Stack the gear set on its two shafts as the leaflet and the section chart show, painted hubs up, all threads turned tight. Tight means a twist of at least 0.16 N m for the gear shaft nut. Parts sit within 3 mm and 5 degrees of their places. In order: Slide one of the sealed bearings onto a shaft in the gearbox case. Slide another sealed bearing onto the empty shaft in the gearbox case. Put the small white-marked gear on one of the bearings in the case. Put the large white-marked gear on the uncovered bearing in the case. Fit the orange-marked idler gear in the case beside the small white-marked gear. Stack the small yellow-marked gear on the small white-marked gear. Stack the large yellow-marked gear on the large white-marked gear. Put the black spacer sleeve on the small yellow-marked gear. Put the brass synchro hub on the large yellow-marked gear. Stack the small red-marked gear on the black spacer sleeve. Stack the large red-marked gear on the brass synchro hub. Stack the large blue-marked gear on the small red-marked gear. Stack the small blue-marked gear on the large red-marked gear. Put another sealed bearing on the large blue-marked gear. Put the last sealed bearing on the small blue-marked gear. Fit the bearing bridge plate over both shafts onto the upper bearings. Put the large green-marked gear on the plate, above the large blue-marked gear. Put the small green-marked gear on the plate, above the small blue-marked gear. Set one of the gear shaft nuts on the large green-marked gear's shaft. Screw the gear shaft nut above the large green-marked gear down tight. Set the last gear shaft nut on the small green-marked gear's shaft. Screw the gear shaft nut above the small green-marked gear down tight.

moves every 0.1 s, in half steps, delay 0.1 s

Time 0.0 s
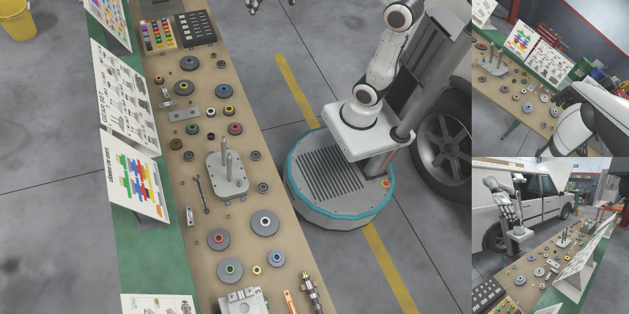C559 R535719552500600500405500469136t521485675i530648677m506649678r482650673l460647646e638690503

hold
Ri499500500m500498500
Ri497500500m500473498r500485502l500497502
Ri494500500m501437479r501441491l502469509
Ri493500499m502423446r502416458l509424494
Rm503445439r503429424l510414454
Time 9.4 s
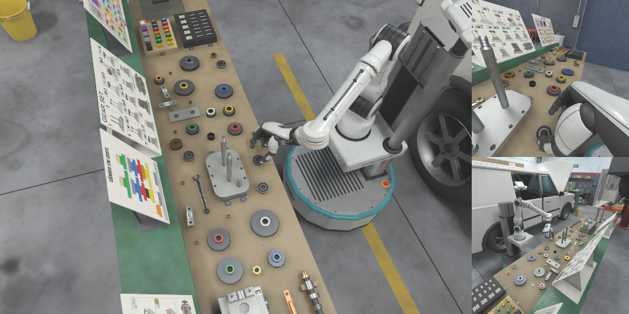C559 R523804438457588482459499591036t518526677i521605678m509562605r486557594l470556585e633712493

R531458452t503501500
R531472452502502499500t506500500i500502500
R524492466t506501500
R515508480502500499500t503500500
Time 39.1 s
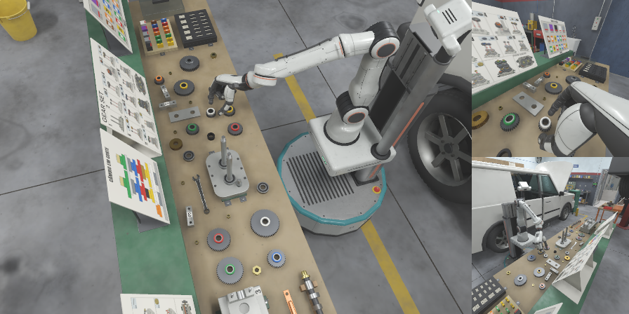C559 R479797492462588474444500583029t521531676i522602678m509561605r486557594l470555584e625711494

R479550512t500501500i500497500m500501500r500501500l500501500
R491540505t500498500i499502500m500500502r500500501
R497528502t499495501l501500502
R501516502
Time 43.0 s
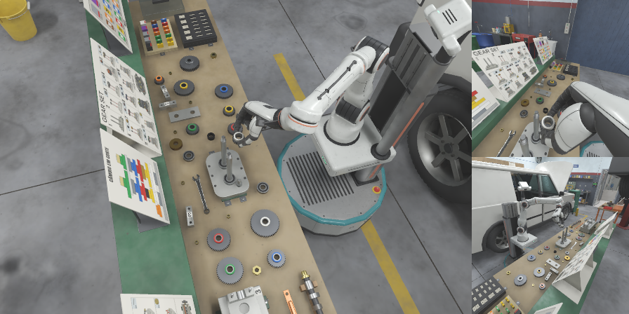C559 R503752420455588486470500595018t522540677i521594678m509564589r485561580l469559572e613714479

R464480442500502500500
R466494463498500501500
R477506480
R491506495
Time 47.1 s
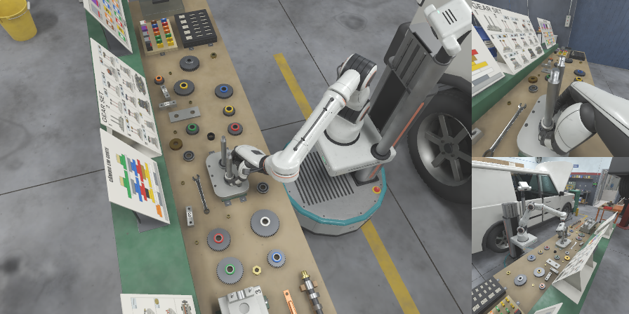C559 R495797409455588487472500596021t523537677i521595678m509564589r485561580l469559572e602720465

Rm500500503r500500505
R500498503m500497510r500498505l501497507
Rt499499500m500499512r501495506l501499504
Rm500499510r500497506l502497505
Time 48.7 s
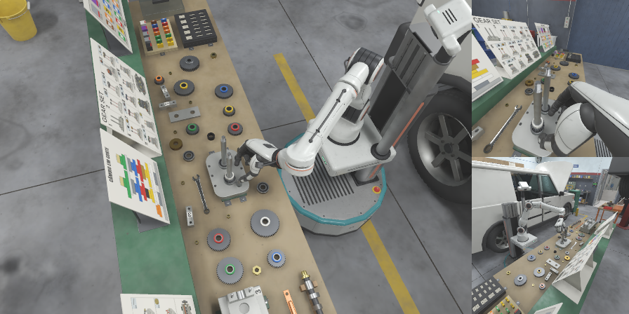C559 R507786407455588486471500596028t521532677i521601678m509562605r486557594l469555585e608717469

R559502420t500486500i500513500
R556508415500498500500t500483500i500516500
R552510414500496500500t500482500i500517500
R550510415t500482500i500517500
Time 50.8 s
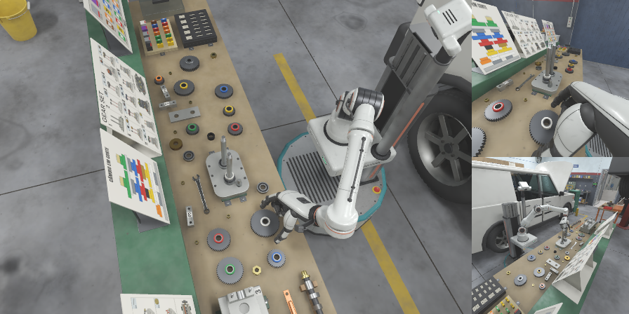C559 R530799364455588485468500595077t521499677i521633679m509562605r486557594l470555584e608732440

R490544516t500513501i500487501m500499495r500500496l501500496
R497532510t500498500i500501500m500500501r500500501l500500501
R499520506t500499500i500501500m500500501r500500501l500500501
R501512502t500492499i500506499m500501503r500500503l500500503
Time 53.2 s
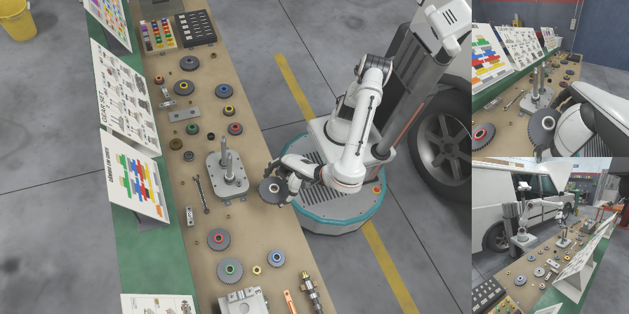C559 R532774387457588481461501592066t521507677i521625679m509564589r486561580l469560572e615718464

R454422577501472502500
R451428577501470502500
R442430579500468503500
R437436575498468501500
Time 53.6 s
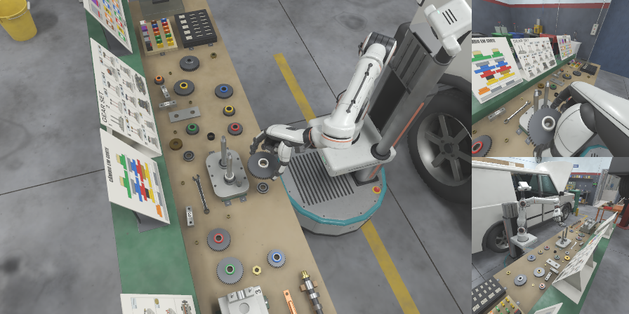C559 R522759403463589473441501581066t521507677i521625679m509564589r486561580l469560572e620712484

R429444571500468503500t505528499
R422452569500470503500
R416464561500474503500
R415474554500478503500
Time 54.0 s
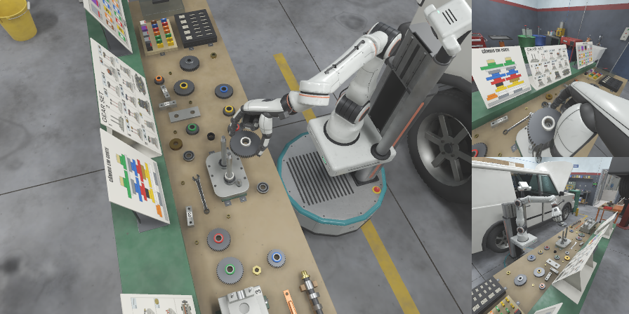C559 R506750418472589464423501564066t522507678i521625679m509564589r486561580l469560572e626712494

R427488543500486503500
R442494533499492506500
R463500521499496506500
R480504513
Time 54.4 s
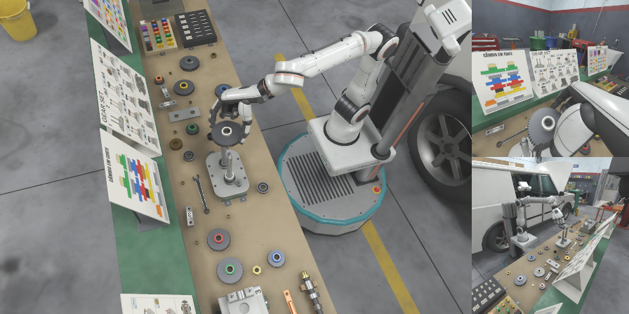C559 R491749426476589461416501555066t523507678i521625679m509564589r486561580l469560572e623712493

hold
R501496504
hold
hold
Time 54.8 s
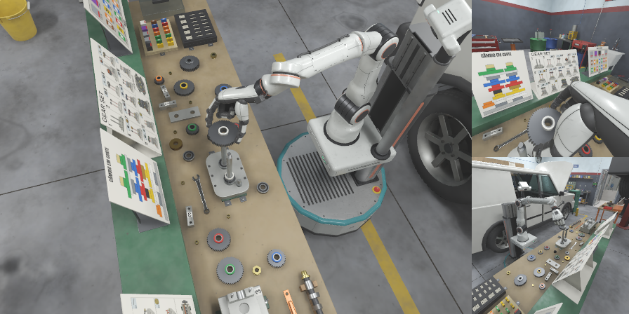C559 R490750427475589461416500555066t523507678i521625679m509564589r486561580l469560572e623712492

hold
hold
R500500500
R499508498
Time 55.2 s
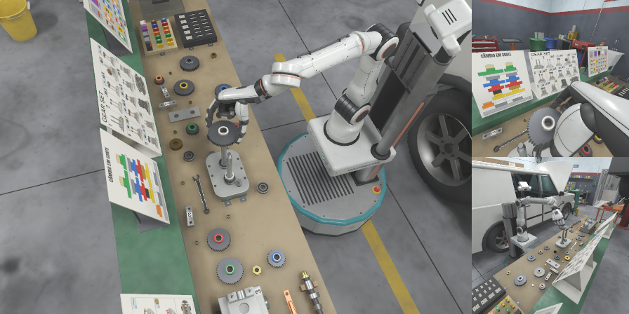C559 R490750427474588461417500555066t523507678i521625679m509564589r486561580l469560572e623712492

R500512500
R502512503
R504514505
R502518503
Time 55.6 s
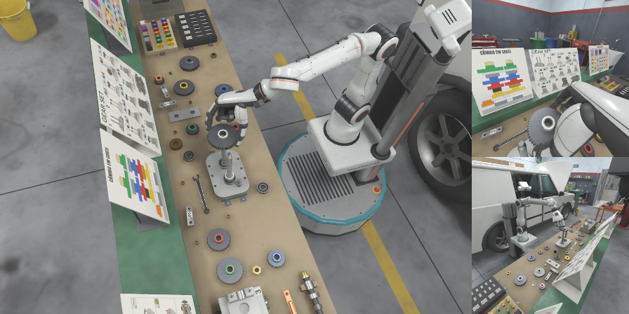C559 R489755426474588461416500555066t523507678i521625679m509564589r486561580l469560572e623712492

R502514503
R502514503
R502526503
R502544503
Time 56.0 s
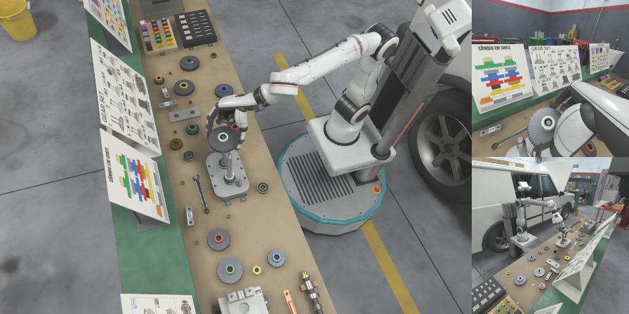C559 R489760426474588461416500555066t523507678i521625679m509564589r486561580l469560572e623712493

R501564502
R501578502
R501586502
R502584503
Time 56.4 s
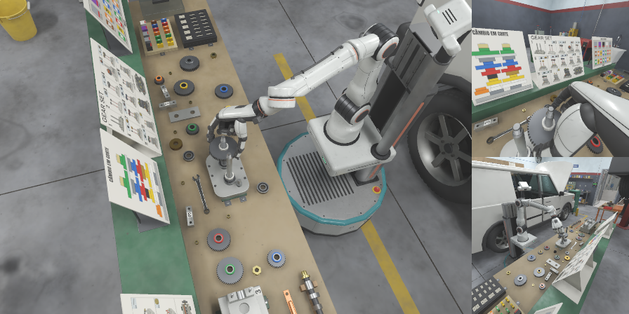C559 R489776426474588461416500555065t523508678i521625679m509564589r486561580l469560572e623712493

R507576502t498524496i502468496
R502574503t496494499i499508500m500498517r500496514l502496513
R501560502t496482501i498519501
R501538502t498478501i499522501
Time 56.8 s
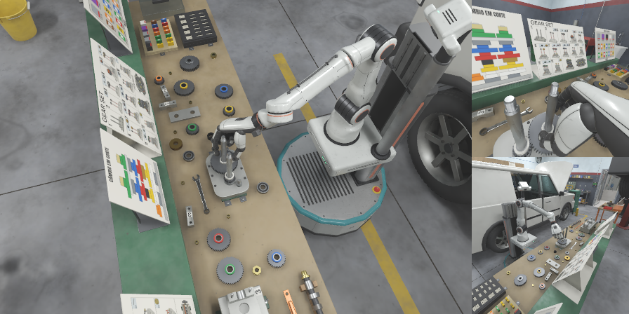C559 R489792426474588461416500555029t523532676i522602677m509562598r486558587l470556579e621712491

Rl500500503
R501498502500500500500t497490500i499508500
Rt498496500i499503500
hold
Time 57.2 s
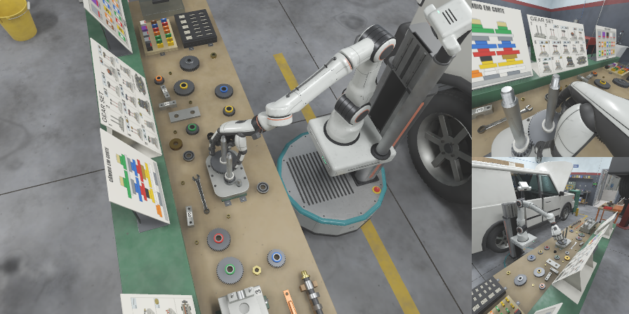C559 R489794426474588460416500555056t521514677i521619678m509562606r486557594l470556585e620712491

Rt500501500i500499500
hold
R501492502
R502480506
R507466512
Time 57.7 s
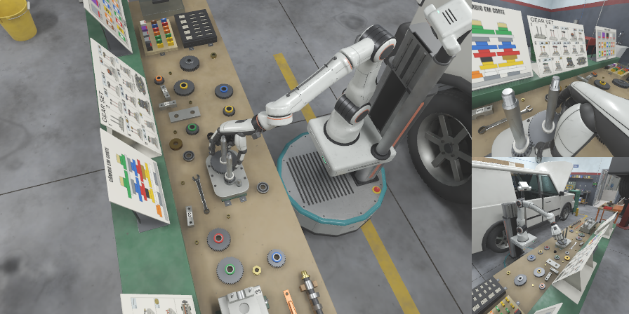C559 R489793426474588460416500555055t521514677i521619678m509562606r486557594l470556585e620712491

R516452530
R516450549
R494462573500498500500
R468484589t500504500i500496500
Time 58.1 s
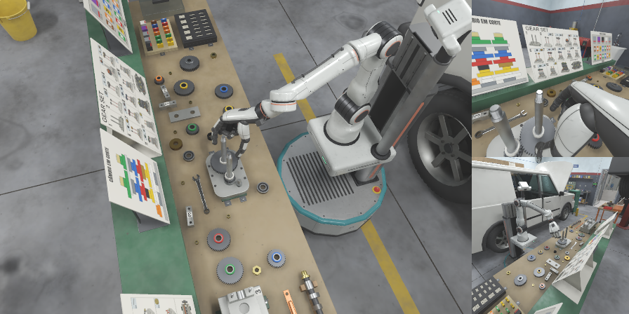C559 R492783434474588460416500555055t521514677i521619678m509562606r486557594l470556585e627711495

R453494593502498499500t500510500i500490500
R449498591500498500500t500512500i500488500
R446500590500498500500t500511500i500489500
R444502590t500503500i500495500
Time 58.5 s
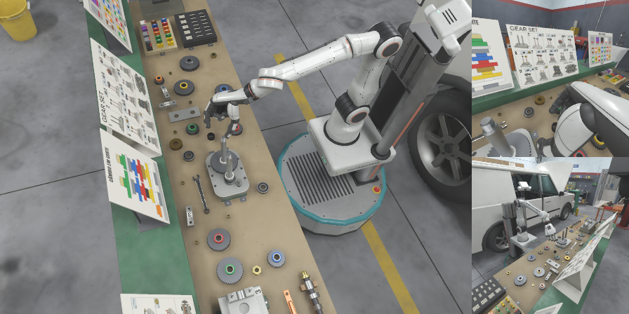C559 R482782454476588459415501553040t521524677i521608678m509562606r486557594l470556585e627712495

R441504590501498502500t500502500i500496500
R442504589t500503500i500498500
R444504587501498502500t501504499i501495499m500500499l500500499
R442506589501498502500t500501500i500500501m499500500
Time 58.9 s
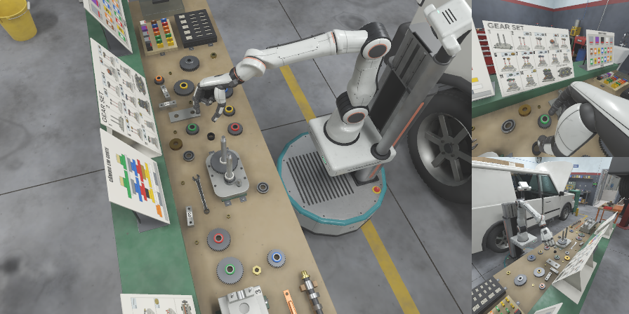C559 R469783474477588459414501550033t521528677i521603678m509562606r486557594l470556585e618712494

R441508587501498502500t500504500i500497500
R441506587t501511498i501490498m500500496r500500497l501500497
R441506587501498502500t500500501i500500499m501500500r500500501l501500500
R441508587t499497500i499504500m500500501r500500501
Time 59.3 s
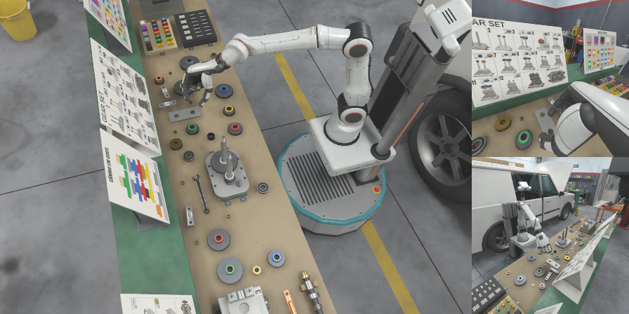C559 R457785493478588459412501548022t522536675i522597677m509562603r486557592l470556583e606714496

R442508584500498503500l500500502
R443506583500498503500
R442508584t500499500
R442510584501500502500
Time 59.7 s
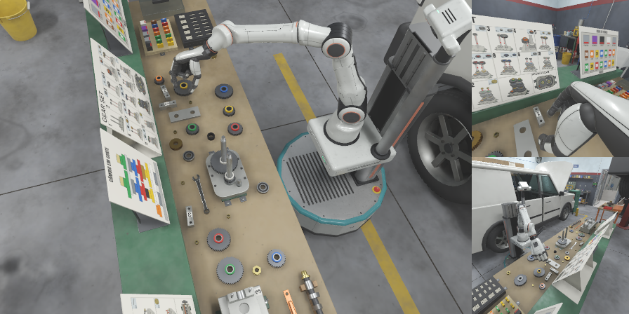C559 R444787512479588458411501546031t521530676i521603678m509562605r486557594l470556585e591719502

R443510583501498502500
R443508583
R448510576500500503500
R452510568
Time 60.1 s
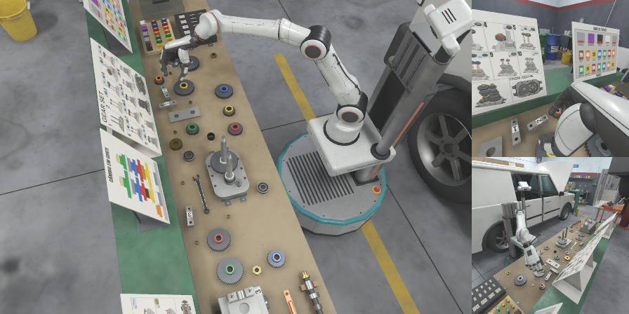C559 R431789531480589458410501544032t521530676i521603678m509562605r486557594l470556585e575730512

R462510555
R473510539
R481508525
R490508513
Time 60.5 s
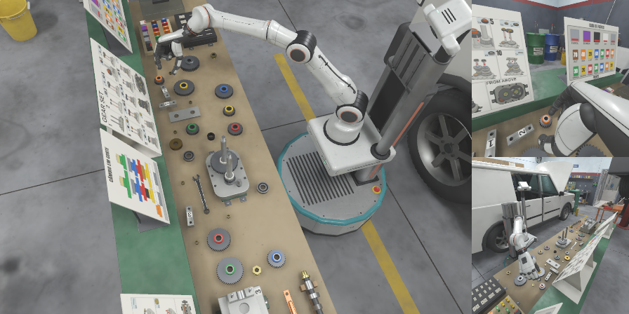C559 R423792543480588458410501544032t521530676i521603678m509562605r486557594l470556585e564741519

hold
hold
R502496499
hold
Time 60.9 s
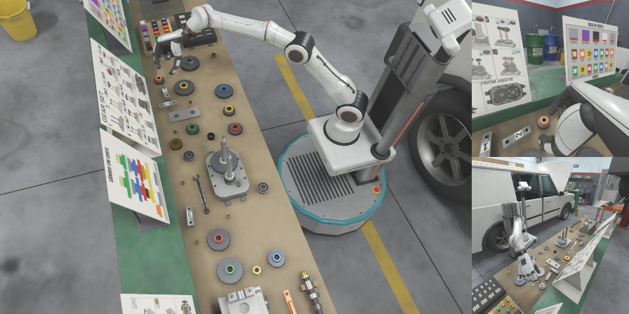C559 R422793544479588458410500544032t521530676i521603678m509562605r486557594l470556585e563743520

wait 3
R503498498
R503496495
hold
hold
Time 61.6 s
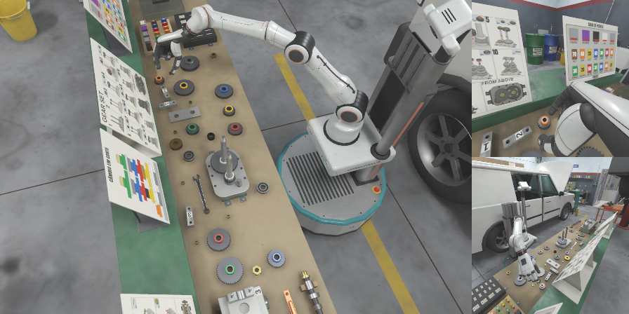C559 R422793543479588458410500544032t521530676i521603678m509562605r486557594l470556585e563743520

hold
R488508497
R473520495
R465538494
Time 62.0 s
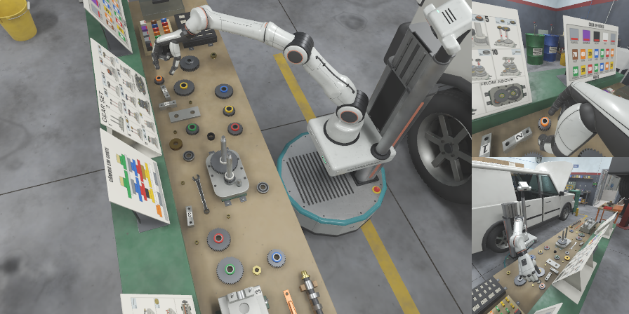C559 R420794543479588458410500544032t521530676i521603678m509562605r486557594l470556585e562744520

R463546496
R472550497
R484544500
R496530501
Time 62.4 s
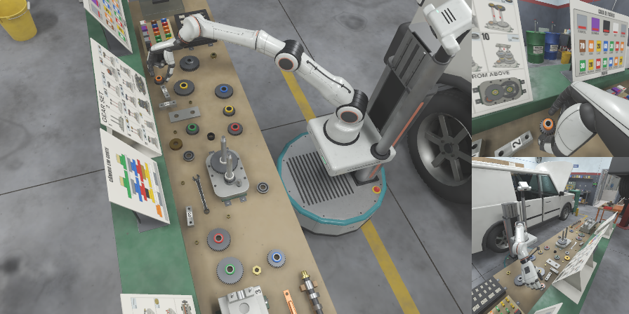C559 R413805543480588458410501544032t521530676i521603678m509562605r486557594l470556585e555755521

R500520500
R502508499
hold
hold
Rt500505500i500496500
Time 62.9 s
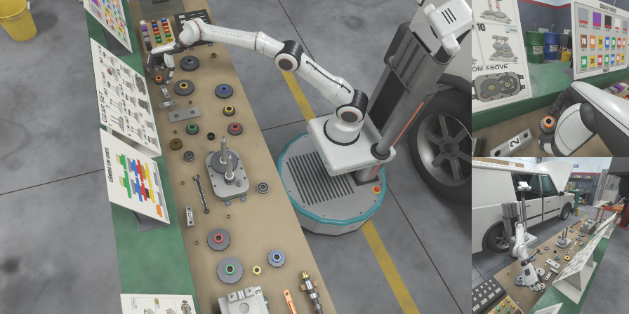C559 R413808543479588458410500544032t522530676i521603678m509562605r486557594l470556585e554755522

Rt500511500i500490500
Rt500511500i500490500
Rt499511500i500489500
Rt499500499i500499499r500500499
Rt499506498i501493498m500500497r500500496l500500497
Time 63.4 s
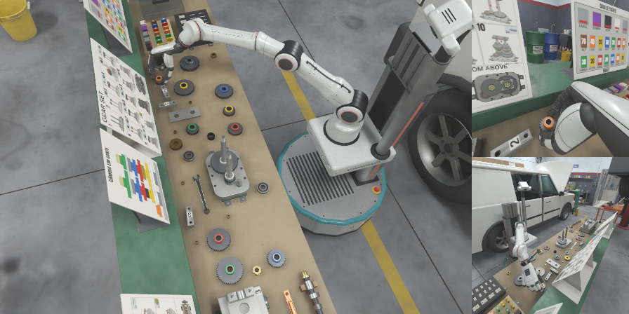C559 R413808543479588458410500544021t522537677i521597678m509562605r486557594l470556585e554755522

Rt500512496i502488496m500500495l501500496
Rt500513497i502487497r500500496l501501496
Rt500515497i501486497m500500495r500500496l501501496
R502498499i501486497m500500496r500500496
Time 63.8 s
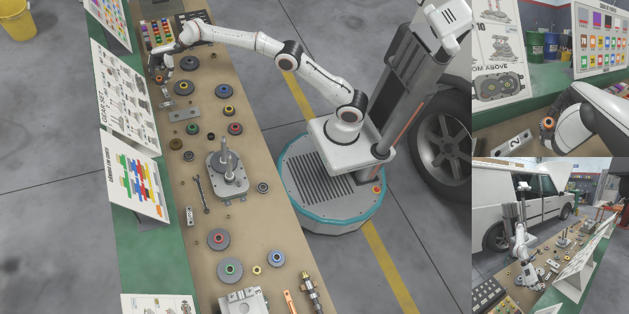C559 R413809543479588458410500544020t523538676i522596677m509562601r486557590l470556581e554755522

R504490499m500500496r500501496l501501497
R509480498m500500496r500501496l500501497
R525466496t501509498i501491498m500500496r500501496l500501497
R548456490t501511498i501489498m500500496r500501496l500501497
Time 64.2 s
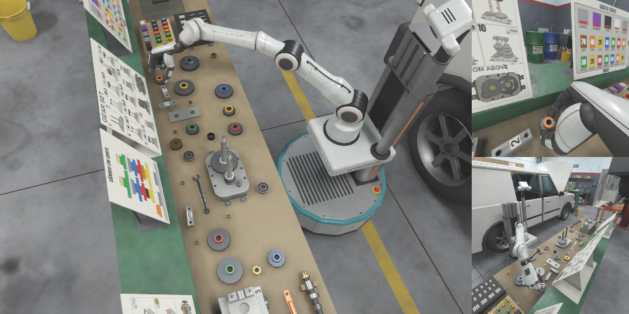C559 R413807543479588458410500544019t521538676i521596678m509562596r486558585l470557577e555754521

R567454485t502512497i502487497m500501496l500501497
R583462483500504500500t502514497i502486497m500501497r499501497
R592468478502506499500m500502498r499502498l500501498
R595470469500510497500t501516496i502484496m500501498
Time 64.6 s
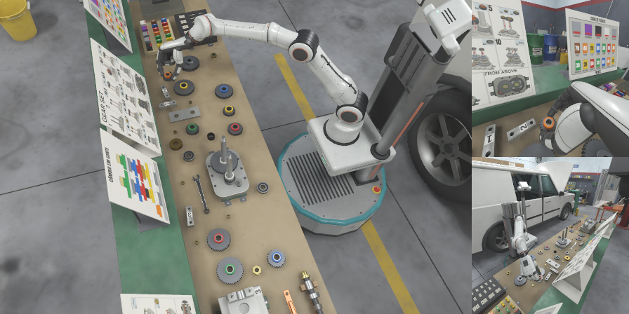C559 R427799540478588458411499546020t522538676i521596678m509563590r486559581l469559573e569736517

R595472459500514497500m500501499r500502499
R592476445500516497500
R590478434500518497500
R586480425500518497500
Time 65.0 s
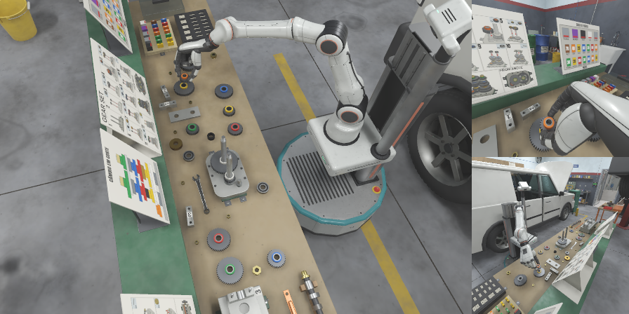C559 R447794531472588461417499556020t522538676i521596678m509564589r486561579l469560572e590720507

R581482421499520496500
R573482422501520494500
R567484424501520494500
R563486425500522497500
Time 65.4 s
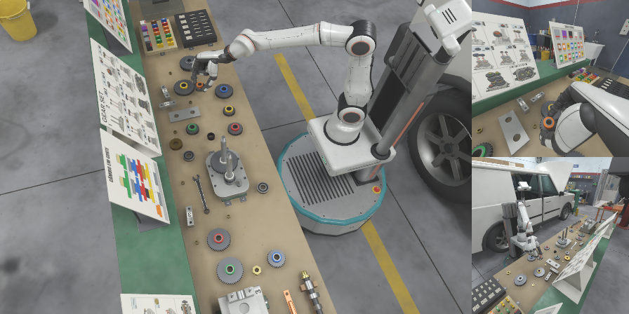C559 R464790515467588466427499569020t521538676i521596678m509564589r486561579l469560572e612713497

R559486423500522497500
R561484419500522497500
R563484415500524497500
R562486411500526497500
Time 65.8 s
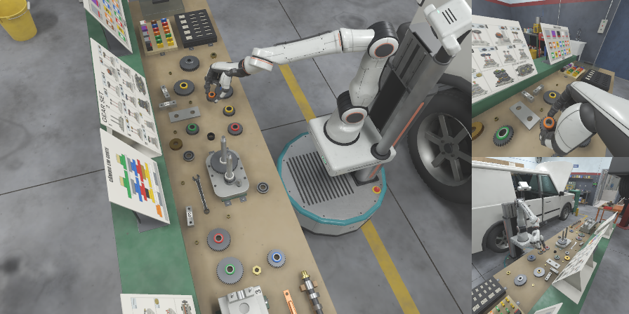C559 R478788498461588472441499580020t521538676i521596678m509564589r486561579l469560572e627712494

R561486409499528496500
R561486406498528497500
R560486405499526498500
R558486406499526498500
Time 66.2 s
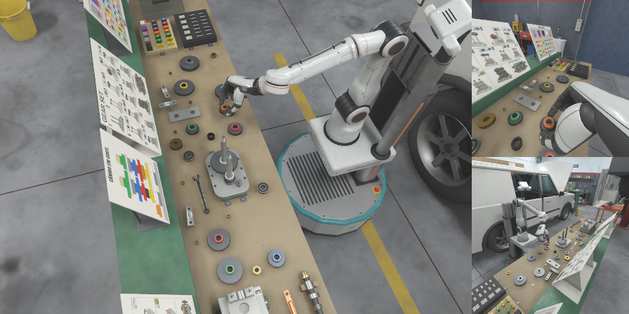C559 R491785478456588482460499592020t521538676i521596678m509564589r486561579l469560572e632712497

R559488403498526497500
R555490401499524496500t502516496
R553488400499524496500
R552490401498524497500
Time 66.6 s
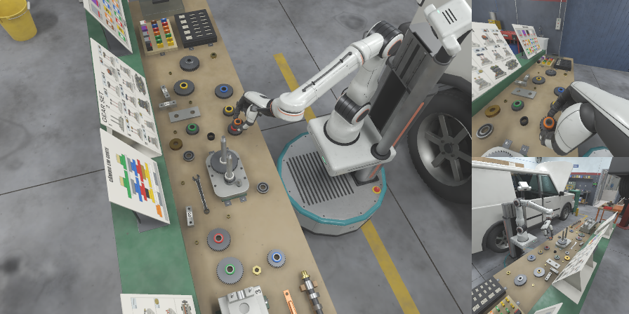C559 R504782458453588491479498598020t522538676i521596678m509564589r486561579l469560572e626711494

R549490398496524498500
R546492393498522497500
R540494392499520498500
R526498393499518498500
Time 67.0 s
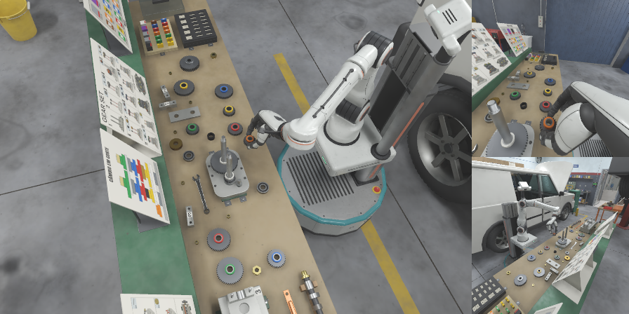C559 R515780436453588500498499600020t522538676i521596678m509564589r486561579l469560572e616713482

R507502393497516500500
R480510401497514500500
R451518419497512500500
R441522442
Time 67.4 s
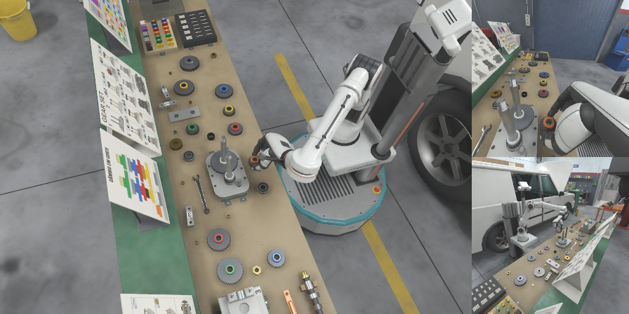C559 R517781413453588506511499599020t522538676i521596678m509564589r486561579l469560572e605721462

R449524458498502501500
R468520472
R480516485
R492508493
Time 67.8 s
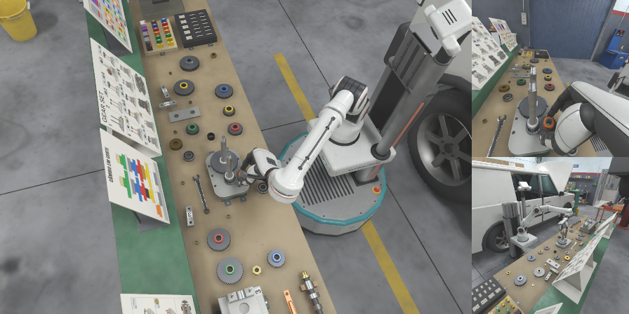C559 R506787404455589509515498599020t522538676i521596678m509564589r486561579l469560572e595730449

hold
hold
hold
Rt503516496
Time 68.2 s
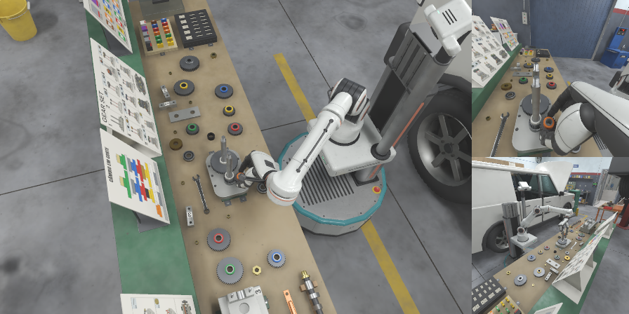C559 R505788403454588508515499599020t522538676i521596678m509564589r486561579l469560572e594731449

hold
hold
hold
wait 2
R499498506
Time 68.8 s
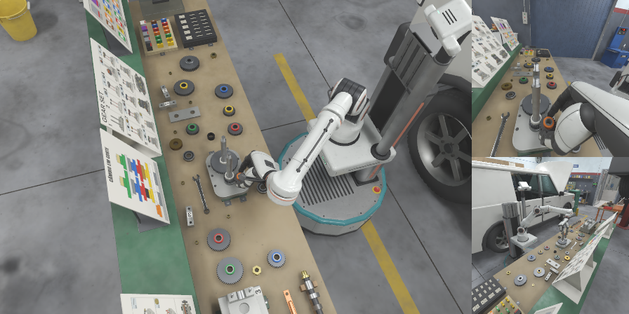C559 R505788402454588507515499599020t523538676i521596678m509564589r486561579l469560572e594731449

hold
hold
hold
R498500507
R495504509
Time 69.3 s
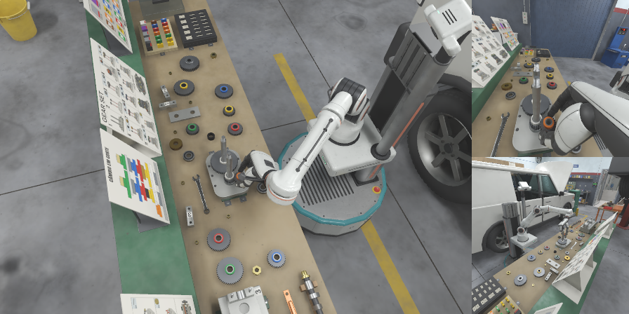C559 R505788403454588507515499599020t523538676i521596678m509564589r486561579l469560572e594731449

R496508508
R500510503t501515496
R501512502
R501514502
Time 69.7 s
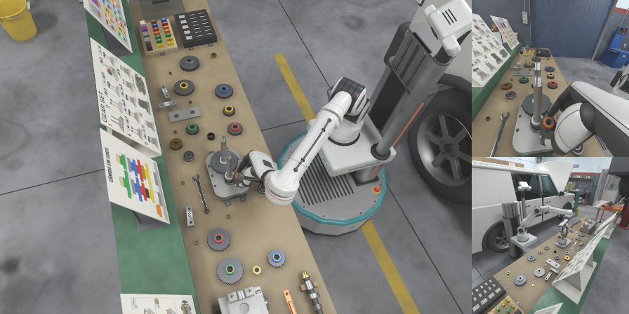C559 R504791404454588507515499599020t523538676i521596678m509564589r486561579l469560572e594731449

R502518503
R502524503
R501520504
R501514504
